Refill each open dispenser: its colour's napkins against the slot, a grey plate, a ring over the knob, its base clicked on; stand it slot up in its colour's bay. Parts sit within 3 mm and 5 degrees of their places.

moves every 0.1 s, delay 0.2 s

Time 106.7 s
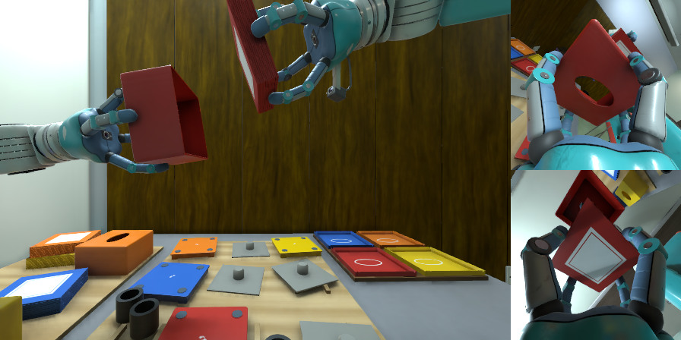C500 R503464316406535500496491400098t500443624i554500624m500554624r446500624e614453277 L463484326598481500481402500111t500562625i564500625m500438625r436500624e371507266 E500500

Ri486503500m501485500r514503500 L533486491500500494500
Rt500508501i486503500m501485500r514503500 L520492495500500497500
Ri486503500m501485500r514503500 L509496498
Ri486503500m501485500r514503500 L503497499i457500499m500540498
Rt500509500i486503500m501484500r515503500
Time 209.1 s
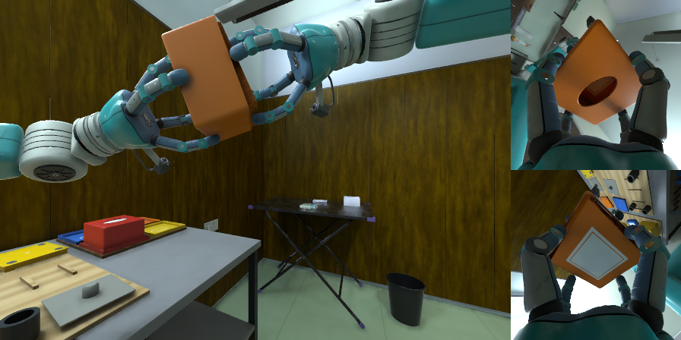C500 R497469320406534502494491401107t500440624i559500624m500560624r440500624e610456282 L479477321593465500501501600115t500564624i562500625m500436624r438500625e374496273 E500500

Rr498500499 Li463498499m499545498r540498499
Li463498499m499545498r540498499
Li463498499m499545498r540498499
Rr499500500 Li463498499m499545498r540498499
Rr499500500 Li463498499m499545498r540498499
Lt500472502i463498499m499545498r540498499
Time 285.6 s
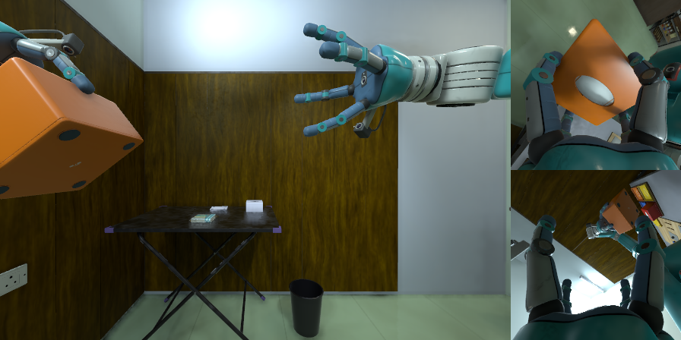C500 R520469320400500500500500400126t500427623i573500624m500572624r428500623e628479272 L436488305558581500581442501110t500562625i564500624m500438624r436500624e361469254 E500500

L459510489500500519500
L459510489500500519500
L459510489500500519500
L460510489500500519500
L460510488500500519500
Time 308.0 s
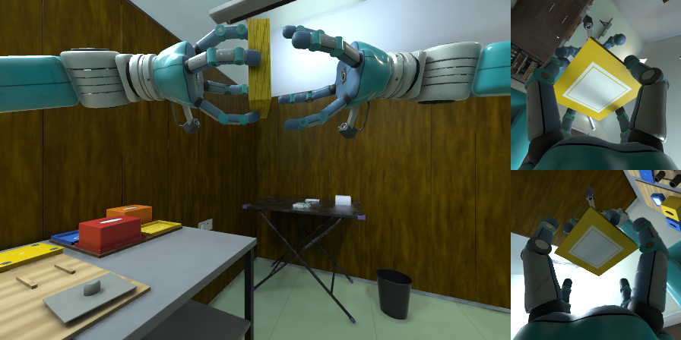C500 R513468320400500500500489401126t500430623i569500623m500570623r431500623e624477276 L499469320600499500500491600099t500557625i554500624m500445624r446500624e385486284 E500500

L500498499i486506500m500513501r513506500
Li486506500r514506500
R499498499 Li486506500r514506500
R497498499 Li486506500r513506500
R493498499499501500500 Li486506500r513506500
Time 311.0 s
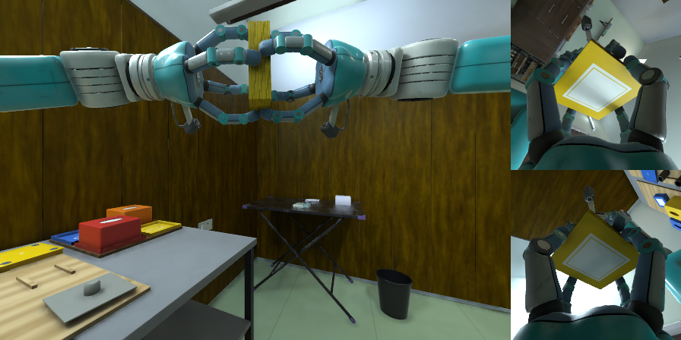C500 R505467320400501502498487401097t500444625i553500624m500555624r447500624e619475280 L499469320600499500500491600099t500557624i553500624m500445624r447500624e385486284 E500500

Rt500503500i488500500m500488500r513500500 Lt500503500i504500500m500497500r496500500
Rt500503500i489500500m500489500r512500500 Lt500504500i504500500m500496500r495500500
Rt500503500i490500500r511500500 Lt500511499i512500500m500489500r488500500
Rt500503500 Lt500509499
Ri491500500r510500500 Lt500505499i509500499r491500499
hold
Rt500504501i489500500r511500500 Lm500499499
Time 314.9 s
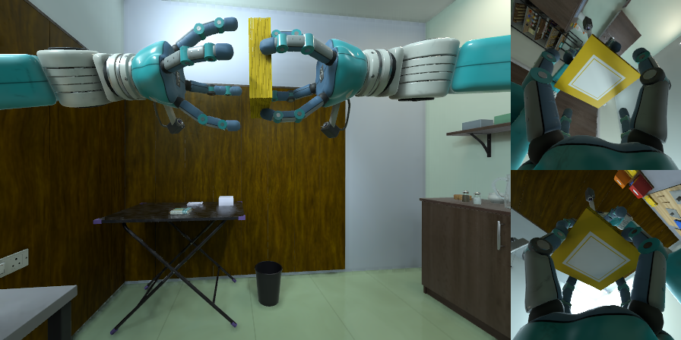C500 R505467319400501502498488401099t500443625i554500624m500556624r446500624e620475281 L492469320600499500500491600124t500569623i568500623m500431623r432500623e381487281 E500500

Ri484501499m501482500r517501499 B521481521
Ri484501500m501482500r516501500 B509480525
Rt500507500i485501500m501483500r515501500 B503481525
Rt500506500i486501500m501484500r514501500 B502483511
Ri486501500m501484500r514501500 L502501504500500500500 B503484517
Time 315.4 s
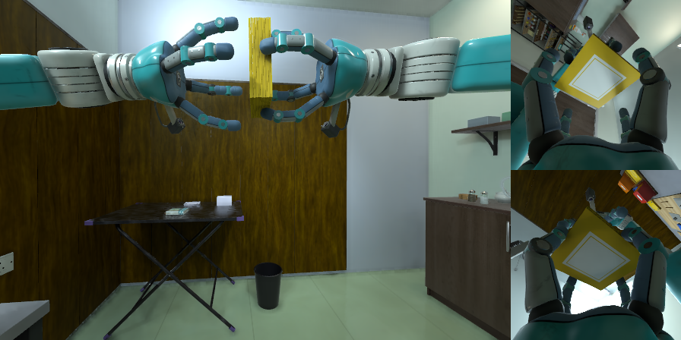C500 R505468319400501502498487401100t500443625i553500623m500556624r447500624e619475279 L492469320600499500500491600124t500569623i568500623m500431623r432500623e380487280 E500500

Ri487501500m501485500r513501500 B502484527
Rt500505500i488501500m501486500r513501500 B502485534
Ri489501500m501486500r512501500 L498497497 B502486534
R501500501i489501500m501487500r511501500 B502488544
Rt500504501i489501501m501487501r511501500 B501489552
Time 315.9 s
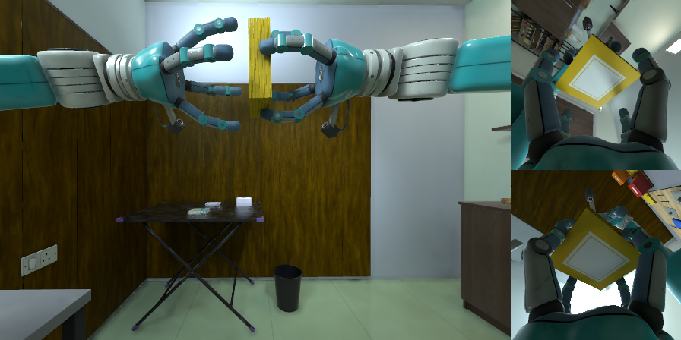C500 R505467319400501502498488401100t500443624i553500623m500556624r446500624e620475280 L492469320600499500500490600124t500569623i568500623m500431623r432500623e381488281 E500500

Ri490501501m501487501r511501500 L498499499 B501490555
Ri490501500m501487501r511501500 B501493557
Rt500506501i486501500m501484501r514501500 B501495563
Rt500508501i484501500m501482500r516501500 B501496569
Ri484501500m501482500r516501500 B502499572
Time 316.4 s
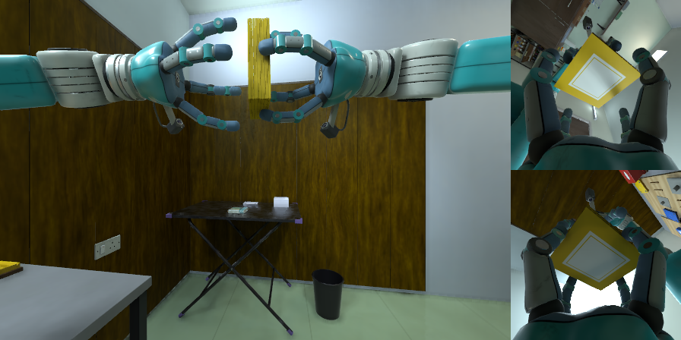C500 R505468320400501502498488401101t500442624i554500624m500556624r446500623e619475280 L491469320600499500500490600124t500569623i568500623m500431623r432500623e380488281 E500500

R500498500i484501500m501481500r516501500 L500499500 B502502575
R499499501i484502500m501481500r517501500 B502504578
Ri484502500m501482500r517502500 B502507580
Ri484502500m501482500r517502500 B502510579
R500499500i484502500m501482500r516502500 L500499500 B502513579
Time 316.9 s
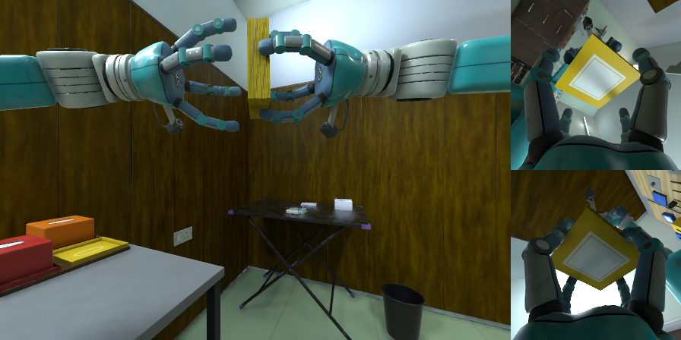C500 R504467320400501502498487401100t500443624i554500624m500556624r446500623e619475280 L491469320600499500500490600124t500569623i568500623m500431623r432500623e380488281 E500500

Ri484502500m501482500r516502500 L499499500 B502516578
Ri484502500m501482500r516502500 B502519577
Ri484502500m501482500r516502500 B503522577
Ri484502500m501482500r516502500 B503525573
Ri484502500m501482500r516502500 B503527568
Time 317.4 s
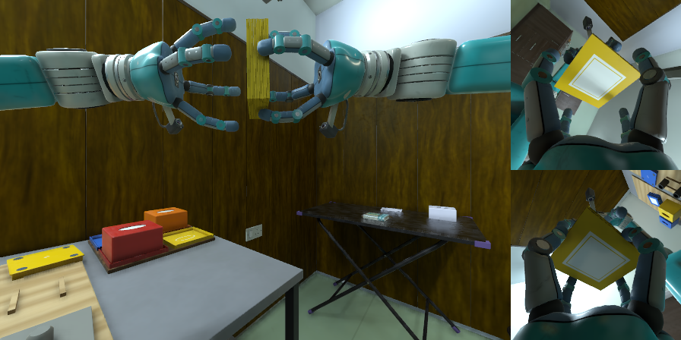C500 R504467320400501502498488401100t500443625i554500624m500556624r446500624e619475281 L491469320600499500500490600124t500569623i568500623m500431623r432500623e380488281 E500500

Ri484502500m501482500r516502500 B503530564
Ri484502500m501482500r516502500 B503533561
Ri484502499m501482500r516502499 B502536553
Ri484502499m501482500r516502499 B501539546
Ri484502500m501482500r516502500 B501542543
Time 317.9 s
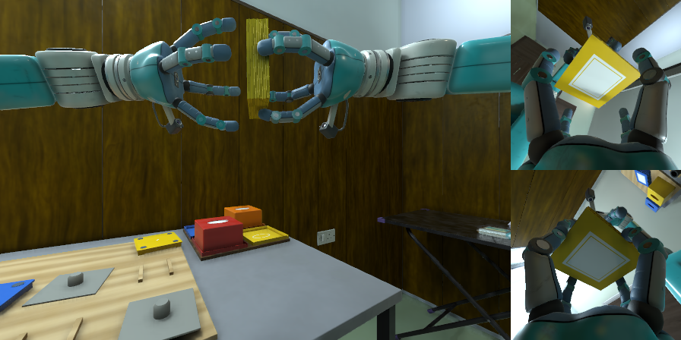C500 R504468320400501502498487401100t500443625i553500624m500556624r446500624e618475284 L491469320600499500500490600124t500569623i568500623m500431623r432500623e379488278 E500500

Ri485502500m501482500r516502500 B501544540
Ri485502500m501482500r515502500 B500546533
Ri485502500m501482500r515502500 B499548526
Ri485502500m501483500r515502500 B499550522
Ri485502500m501483500r515502500 B498552521
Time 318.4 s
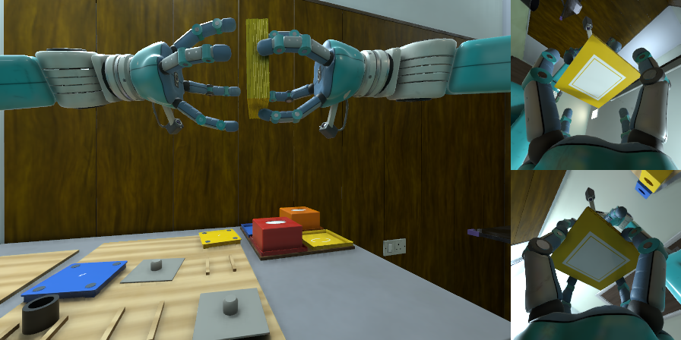C500 R504468320400501502498487401100t500443625i553500624m500556624r446500623e619475280 L491469320600499500500490600124t500569623i568500623m500431623r432500623e380488280 E500500

Rt500507500i485502500m501483500r515502500 B498554511
Ri485502500m502483500r515502500 B497555510
Ri485502500m502483500r515502500 B497555506
Rt500506501i486502500m502483500r515502500 L500498498 B496556501
Ri487502500m502485500r514502500
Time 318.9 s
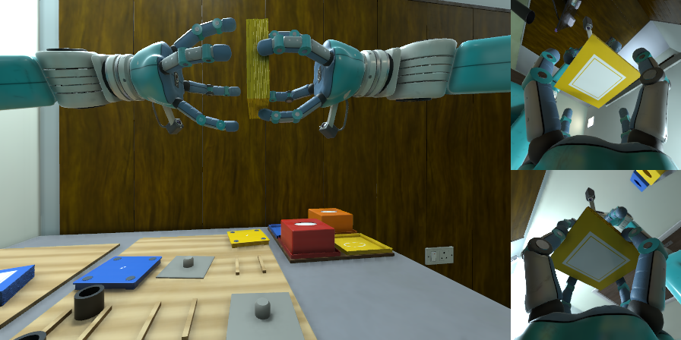C500 R504468320400501502498487401099t500443624i553500624m500556624r446500623e619475280 L491469320600499500500490600124t500569623i568500623m500431623r432500623e380488280 E500500

Rt500505501i487502500m502485500r513502500
Ri488502500m502485500r513502500
Rt500506500i487502500m502484500r514502500
Rt500507500i486502500m502483500r515502500
Ri485502500m502483500r515502500
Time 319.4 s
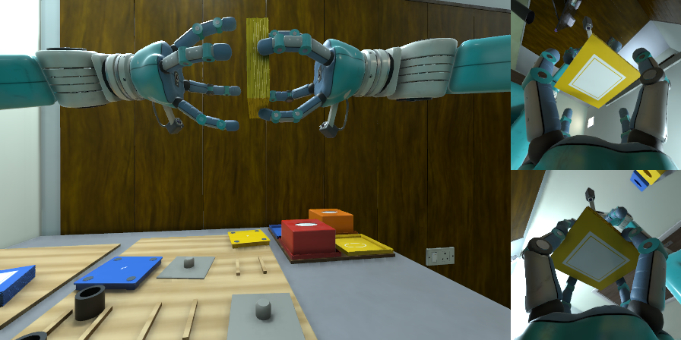C500 R504467319400501502498488401100t500442624i553500624m500556624r446500623e619475280 L491469320600499500500490600124t500569623i568500623m500431623r432500623e380487280 E500500

Ri485502500m502483500r515502500
Rt500506501i486502500m502484500r514502500
Ri487502500m502485500r514502500
Rt500505501i487502500m502485500r513502500
Ri487502500m502485500r513502500 L499499499t500504500i505500500m500496500r496500500 B500500500
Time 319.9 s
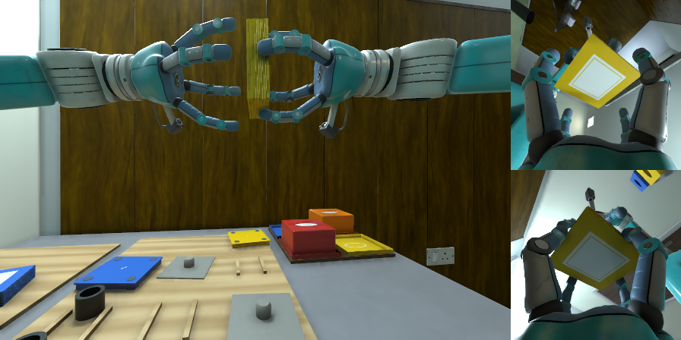C500 R504468320400501502498487401100t500443624i553500624m500556624r446500623e619475280 L491469320600499500500490600124t500569623i568500623m500431623r432500623e380488280 E500500

R500498498500500499500t500506500i487502500m502484500r514502500 L497500498500500501500
R501498500500500497500t500507500i486502500m502483500r514502500 L493504500499500504500t500503500
R495494496501499493500i485502500m502483500r515502500 L477509493498499508500r499500500
R495489491502499490500t500507501i486502500m502483500r515502500 L466512488498499513500
R499490494501500487500t500506501i486502500m502484500r514502500 L463518491496500516500i499500500
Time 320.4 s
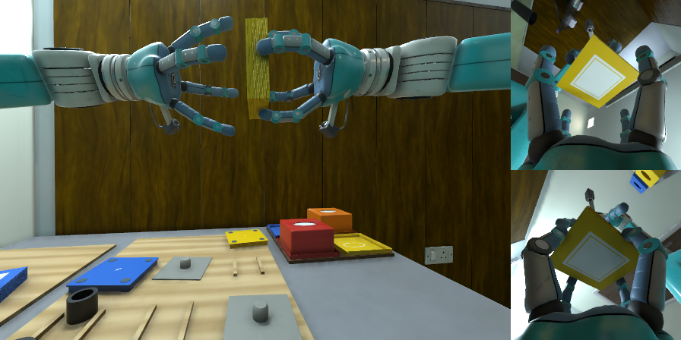C500 R504468319400503502498487401100t500442624i553500624m500556624r446500623e619473279 L489470320600501500500491600126t500573623i573500623m500427623r428500623e379486278 E500500

R500491496501501485500i487502500m502485500r513502500 L461521494496500518500
R499490495501501486500i487502500m502485500r513502500 L459521493496499518500
R499491494501500488500i487502500m502484500r513502500 L459520490496499518500
R500494496500500493500i487502500m502484500r514502500 L460520491496499518500
R500497499500500497500i486502500m502484500r514502500 L460521493496499518500
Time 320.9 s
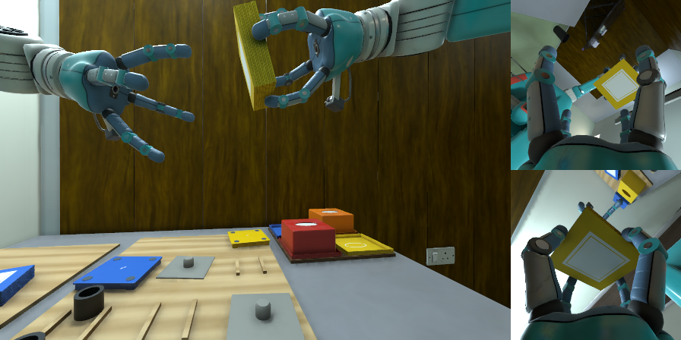C500 R503464317404527502495490401100t500442624i553500624m500556624r446500623e616454277 L469481316595530501500498600126t500573623i572500623m500427623r427500623e367476265 E500500

R500498499i486502500m502484500r514502500 L459521493496498519500
Ri486502500m502484500r514502500 L459521491497498519500
Ri486502500m502484500r514502500 L459521491497498518500
Ri486502500m502483500r514502500 L459521492497497518500
Ri486502500m502483500r514502500 L459521492497497518500
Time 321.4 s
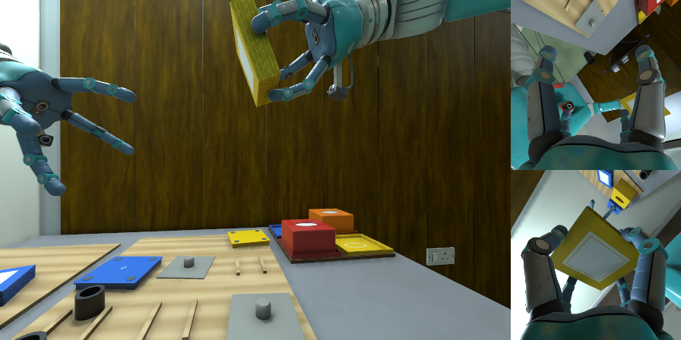C500 R503463316406533502495491401100t500442624i553500624m500556624r446500623e614450276 L443495311577564500496505600126t500573623i572500623m500427623r427500623e360468251 E500500

Ri486502500m502483500r514502500 L460521491497497518500
Ri486502500m502484500r514502500 L460521492498497518500
Ri486502500m502484500r514502500 L459522492498496519500
Ri486502500m502483500r514502500 L459522492498496519500
Ri486502500m502483500r514502500 L459522492498496518500
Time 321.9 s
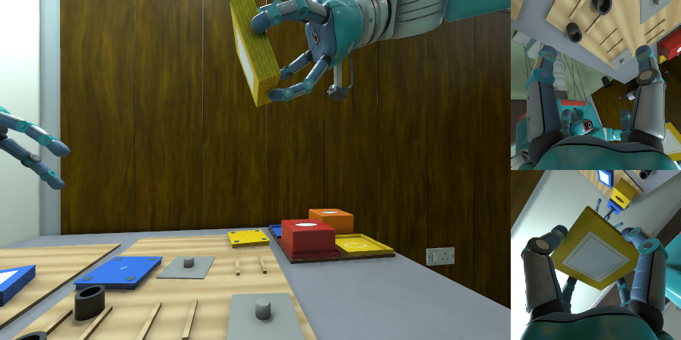C500 R503463316406533502495491401100t500442624i553500624m500556624r446500623e614450276 L422507307554584500488507599126t500573623i572500623m500427623r427500623e358465244 E500500

Ri486502500m502483500r514502500 L460522491498496518500
Ri486502500m502483500r514502500 L460523491499496518500
Ri486502500m502483500r514502500 L461525492499496518500
Ri486502500m502483500r514502500 L463529493499496517500
Ri486502500m502483500r514502500 L469532494500497514500
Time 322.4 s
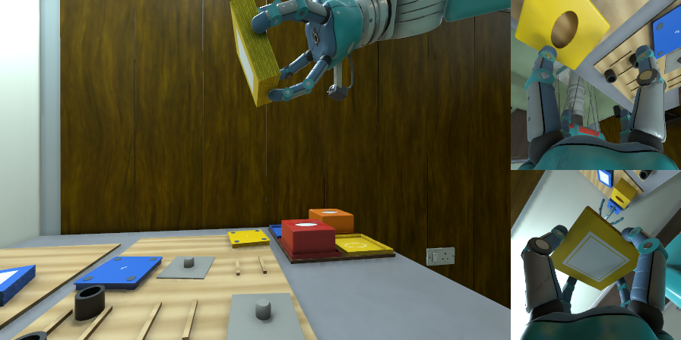C500 R503463316406533502495491401100t500442624i553500624m500556624r446500623e614450276 L399520303522597500478505597126t500573623i572500623m500427623r427500623e357464237 E500500

Ri486502500m502483500r514502500 L478531496500498510500
Ri486502500m502483500r514502500 L489521498
Ri486502500m502483500r514502500 L497511499
Ri486502500m502483500r514502500 L500503499501500501500
Ri486502500m502483500r514502500
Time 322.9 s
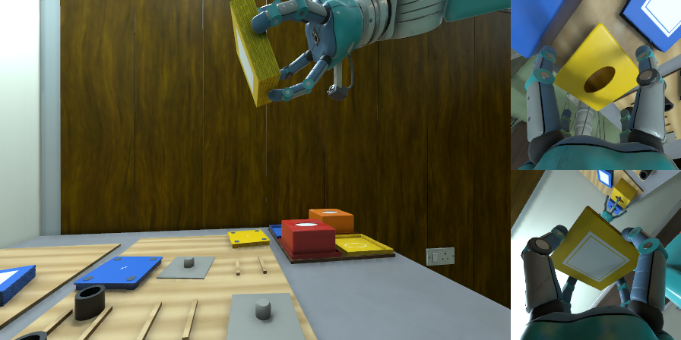C500 R503463316406533502495491401100t500442624i553500624m500556624r446500623e614450276 L384536300501600500473501596126t500573623i572500623m500427623r427500623e356466236 E500500

Ri486502500m502483500r514502500
Ri486502500m502483500r514502500
Ri486502500m502483500r514502500
Ri486502500m502483500r514502500
Ri486502500m502483500r514502500
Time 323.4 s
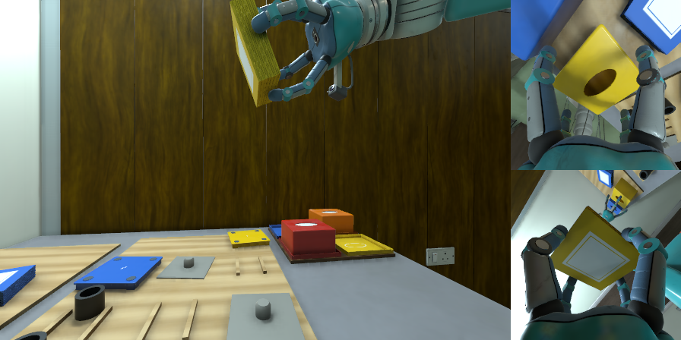C500 R503463316406533502495491401100t500442624i553500624m500556624r446500623e614450276 L384537300500600500473500596126t500573623i572500623m500427623r427500623e356466236 E500500

Ri486502500m502483500r514502500 L501500500
Ri486502500m502483500r514502500 L502503501
Ri486502500m502483500r514502500 L502508501499500500500
Ri486502500m502483500r514502500 L502511501
Ri486502500m502483500r514502500 L502511501e501501506
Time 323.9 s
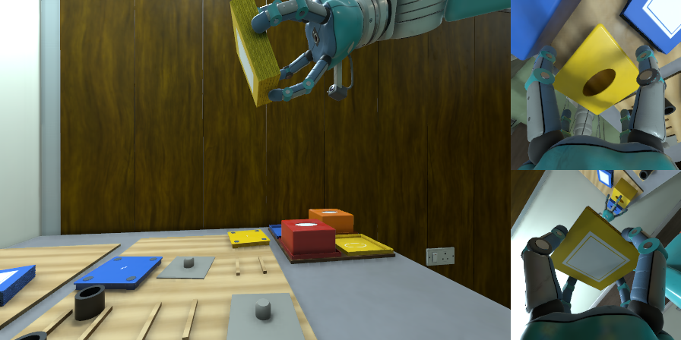C500 R503463316406533502495491401100t500442624i553500624m500556624r446500623e614450276 L384539301500600500473500596126t500573623i572500623m500427623r427500623e356467237 E500500

Ri486502500m502483500r514502500 L501510500
Ri486502500m502483500r514502500 L500506499
Ri486502500m502483500r514502500 L500503499
Ri486502500m502483500r514502500
Ri486502500m502483500r514502500 L500499499
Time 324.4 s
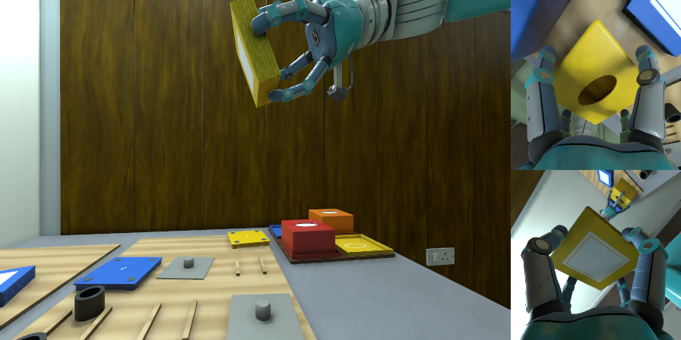C500 R503463316406533502495491401100t500442624i553500624m500556624r446500623e614450276 L385544301500600499473501596126t500573623i572500623m500427623r427500623e356468239 E500500

Ri486502500m502483500r514502500 Lt500495500i495500500m500506500r505500500
Ri486502500m502483500r514502500 Lt500488500i488500500m500513501r512500500
Ri486502500m502483500r514502500 Lm500512500
Ri486502500m502483500r514502500 Lt500493500i496500500m500501500r505500500
Ri486502500m502483500r514502500 Lt500492503i488500503m500516503r513500503
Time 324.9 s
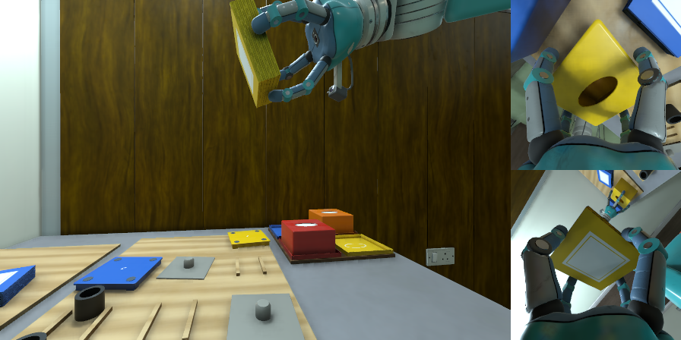C500 R503463316406533502495491401100t500442624i553500624m500556624r446500623e614450276 L385545301500600499473500596121t500568624i567500624m500433623r433500624e356469239 E500500

Ri486502500m502483500r514502500 Lt500481504i471500503m500534503r531500503
Ri486502500m502483500r514502500 Lt500473503i459500500m500546499r542500500
Ri486502500m502483500r514502500 Lt500472502m500544499
Ri486502500m502483500r514502500
Ri486502500m502483500r514502500
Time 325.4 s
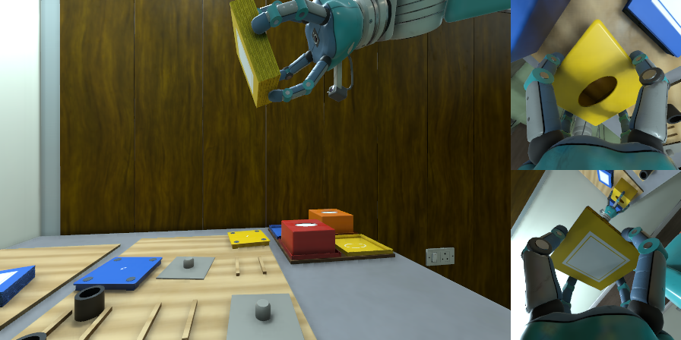C500 R503463316406533502495491401100t500442624i553500624m500556624r446500623e614450276 L385545301500600500473500596115t500565624i562500625m500436624r437500624e356469239 E500500

Ri486502500m502483500r514502500
Ri486502500m502483500r514502500 L500498499
Ri486502500m502483500r514502500 L500494499
Ri486502500m502483500r514502500 L500488499
Ri486502500m502483500r514502500 L501476500
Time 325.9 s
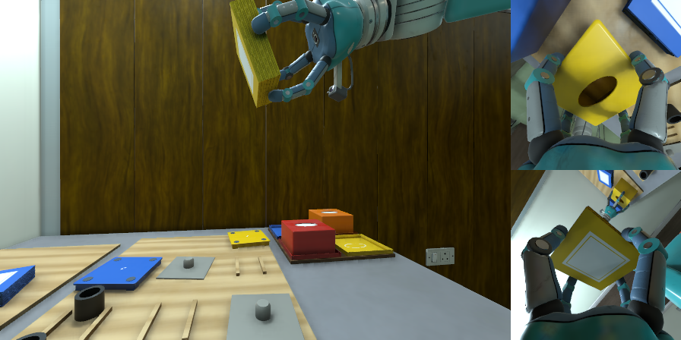C500 R503463316406533502495491401100t500442624i553500624m500556624r446500623e614450276 L385545301500600499473500596115t500564624i561500625m500436624r437500624e356468239 E500500

Ri486502500m502483500r514502500 L504465500500500498500
Ri486502500m502483500r514502500 L510463501500501493500
Ri486502500m502483500r514502500 L516466503500502489500
Ri486502500m502483500r514502500 L521473505500502485500
Ri486502500m502483500r514502500 L524479506500502482500
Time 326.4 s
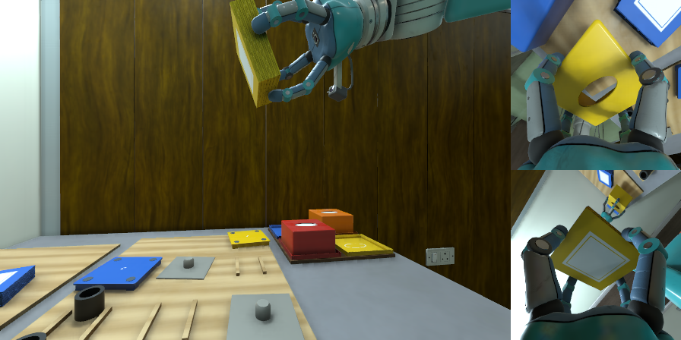C500 R503463316406533502495491401100t500442624i553500624m500556624r446500623e614450276 L387532301504600500474502596115t500564624i561500625m500436624r437500624e356465236 E500500

Ri486502500m502483500r514502500 L526482506501503482500
Ri486502500m502483500r514502500 L526483506501503482500
Ri486502500m502483500r514502500 L526484505501502482500
Ri486502500m502483500r514502500 L526484506501502481500
Ri486502500m502483500r514502500 L526483506501502482500
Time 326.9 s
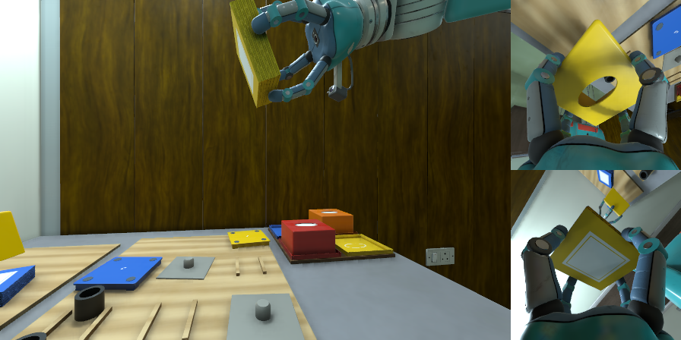C500 R503463316406533502495491401100t500442624i553500624m500556624r446500623e614450276 L403519305539592499481509598115t500564624i561500625m500436624r437500624e357465238 E500500

Ri486502500m503483500r514502500 L526483506502502482500
Ri486502500m503483500r514502500 L526484505502502482500
Ri486502500m503483500r514502500 L526483505502502482500
Ri486502500m503483500r514502500 L526483505502502481500
Ri486502500m503483500r514502500 L526484506502502481500
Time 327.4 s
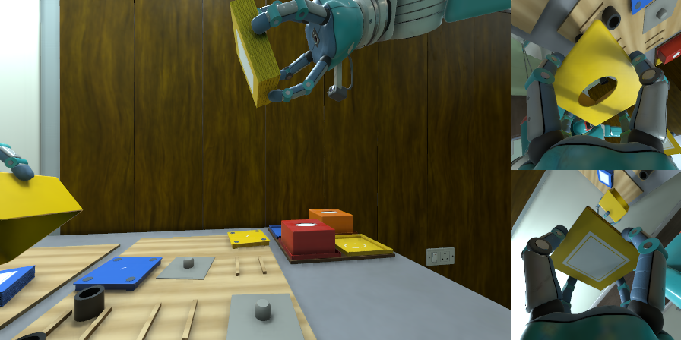C500 R503463316406533502495491401100t500442624i553500624m500556624r446500623e614450276 L416512308565576499487512598115t500564624i562500625m500436624r437500624e357467241 E500500

Ri486502500m503483500r514502500 L526484506502502482500e502505509
Ri486502500m503483500r514502500 L527484505502501482500
Ri486502500m503483500r513502500 L527483505503501482500
Ri486502500m503483500r513502500 L526484505503501482500
Ri486502500m503483500r514502500 L526484505502501482500
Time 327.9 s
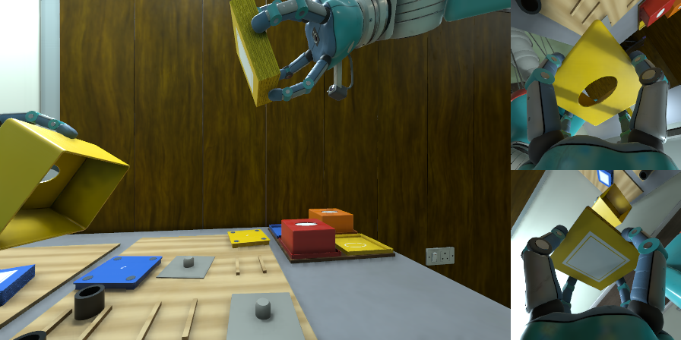C500 R503462316406533502495491401100t500442624i553500624m500556624r446500623e614450276 L432502312587549499494511599115t500564624i562500625m500436624r437500624e358470246 E500500

Ri486502500m503483500r514502500 L527484506502501482500
Ri486502500m503483500r514502500 L527485506503501482500
Ri486502500m503483500r514502500 L527484505503500481500
Ri486502500m503483500r513502500 L527484505503500481500
Ri486502500m503483500r513502500 L527484505502500482500
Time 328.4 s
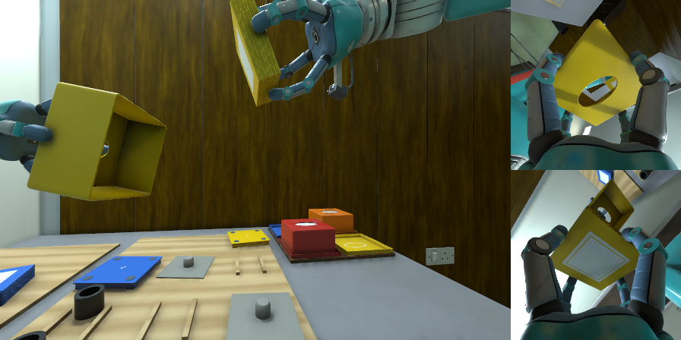C500 R503462316406533502495491401100t500442624i553500624m500556624r446500623e614450275 L448492316599513499500507600115t500564624i562500625m500436624r437500624e360481255 E500500

Ri486502500m503483500r513502500 L527484506502500482500
Ri486502500m503483500r514502500 L529484505503499482500i462499499m499544498r541499499
Ri486502500m503483500r514502500 L533483505503499483500
Ri486502500m503483500r514502500 L536482504502499485500
Ri486502500m503483500r513502500 L535483503501499489500
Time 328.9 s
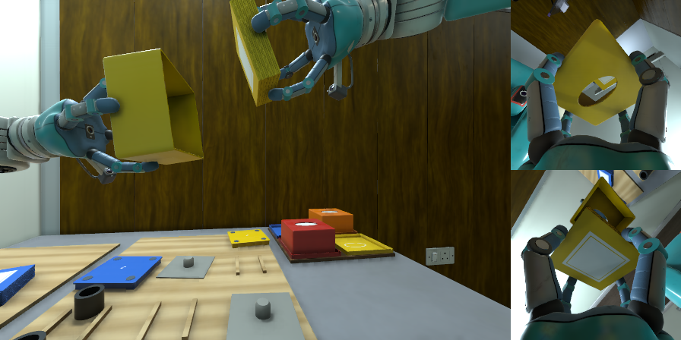C500 R503462316406533502495491401100t500442624i553500624m500556624r446500623e614450275 L462484319598482499501502600115t500564624i562500625m500436624r437500624e365493263 E500500

Ri486502500m503483500r513502500 L530485500501500494500
Ri486502500m503483500r513502500 L519490499501500497500
Ri486502500m503483500r513502500 L509495499
Ri486502500m503483500r513502500 L503497499
Ri486502500m503483500r513502500
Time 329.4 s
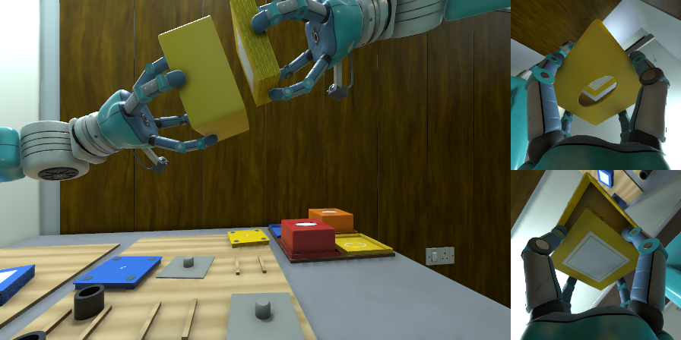C500 R503462316406533502495491401100t500442624i553500624m500556624r446500623e614450275 L479477321594465499500500600115t500564624i562500625m500436624r437500624e375503273 E500500

Ri486502500m503483500r513502500
Ri486502500m503483500r513502500
Ri486502500m503483500r514502500
Ri486502500m503483500r514502500
Ri486502500m503483500r513502500
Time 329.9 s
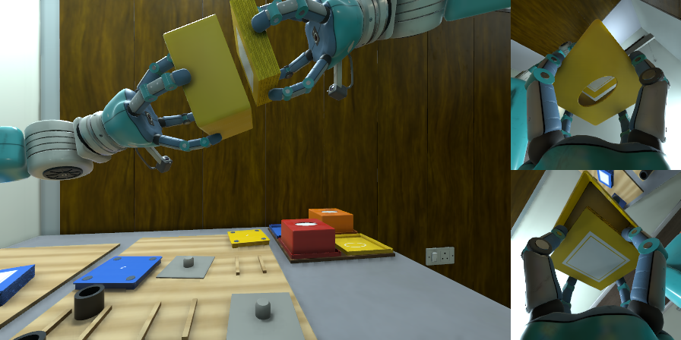C500 R503462316406533502495491401100t500442624i553500624m500556624r446500623e614450276 L479476321594465500500500600115t500564624i562500625m500436624r437500624e376504273 E500500

Ri486502500m503483500r513502500 Li462499499m499545498r541499499
R499499499i486502500m503483500r513502500 Li462499499m499545498r541499499
R499500500i486502500m503483500r513502500 Li462499499m499545498r541499499
R499501502500500499500i486502500m503483500r513502500 Li462499499m499545498r541499499
R498504505i486502500m503483500r513502500 Li462499499m499545498r541499499
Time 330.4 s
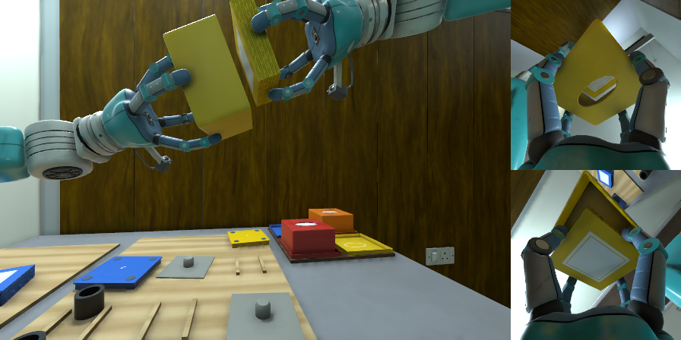C500 R503463316406533502495491401100t500442624i553500624m500556624r446500623e614450276 L479476321594465500500500600115t500564624i562500625m500436624r437500625e376504273 E500500

R495506507501501499500i486502500m503483500r513502500 Li462499499m499545498r541499499
R493508507i486502500m503483500r513502500 Li462499499m499545498r541499499
R492506505i486502500m503483500r513502500 Li462499499m499545498r541499499
R491504502i486502500m503483500r513502500 Li462499499m499545498r541499499
R491502500i486502500m503483500r513502500 Li462499499m499545498r541499499
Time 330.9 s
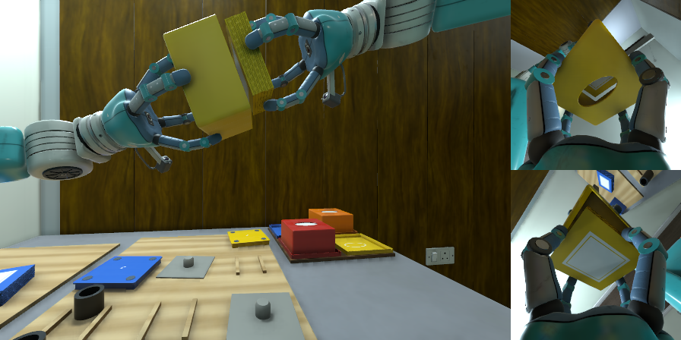C500 R501466320406535503494492401100t500442624i553500624m500556624r446500623e612451278 L479476321594465500500500600115t500564624i562500625m500436624r437500625e376504273 E500500

R494501499i486502500m503483500r513502500 Li462499499m499545498r541499499
R497499499t500504500i490501500m502488500r509501500 Li462498499m499545498r541499499
Rt500501500i497500500m501497500r503500500 Li462498499m499545498r541498499
Rt500499500i501500500m500501500r499500500 Li462498499m499545498r541498499
Rt500498500i502500500m500502500r498500500 Li462498499m499545498r541498499
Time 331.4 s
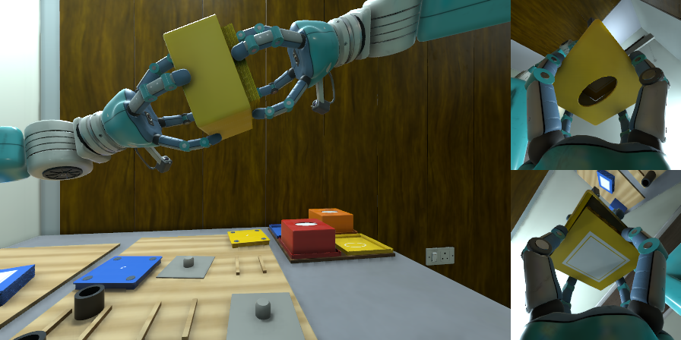C500 R497468320406535503494491401100t500442624i553500624m500556624r446500623e609451280 L479476321594465500500500600115t500564624i562500625m500436624r437500625e376503273 E500500

Rt500496500i503500500m500503500r497500500 Li462498499m499545498r541498499
Rt500496500i505500500m500504500r495500500 Li462498499m499545498r541498499
Rt500489499i514500500m500512500r487500500 Li462498499m499545498r541498499
Rt500492499m500510500 Li462498499m499545498r541498499
Li462498499m499545498r541498499
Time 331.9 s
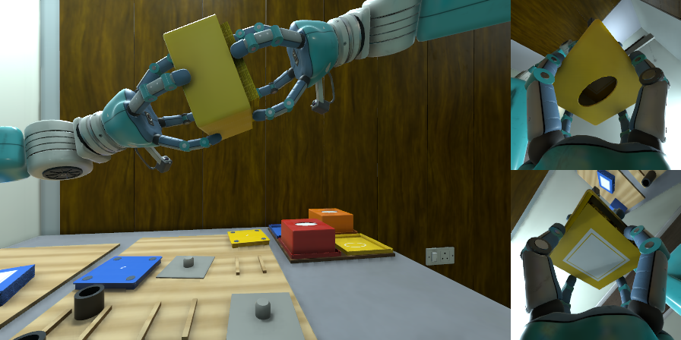C500 R497468320406535503494491401108t500438624i558500624m500560623r442500623e609451280 L479476321594465500500500600115t500564624i562500625m500436624r437500625e376503273 E500500

Li462498499m499545498r541498499
Li462498499m499545498r541498499
Ri499500500 Li462498499m499545498r541498499
Li462498499m499545498r541498499
Li462498499m499545498r541498499
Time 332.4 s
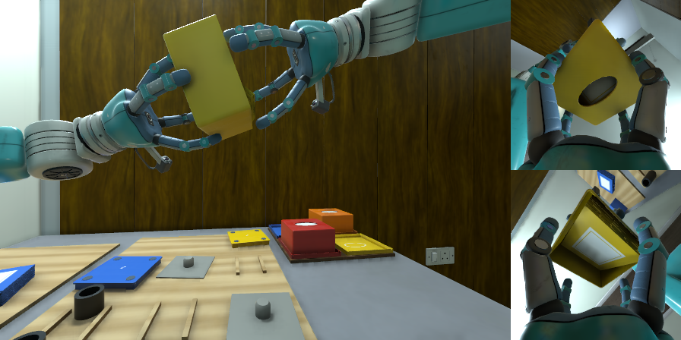C500 R497468320406535503494492401126t500430623i570500623m500570623r430500623e609451280 L479476321594465500500500600115t500564624i562500625m500436624r437500625e376504273 E500500

Li462498499m499545498r541498499
R501499498 Li462498499m499545498r541498499
R502498498 Li462498499m499545498r541498499
R502498499 Li462498499m499545498r541498499
R501498499t500497500i503500500m500503500r497500500 Li462498499m499545498r541498499
R501498499 Li462498499m499545498r541498499
Ri503500500 Li462498499m499545498r541498499
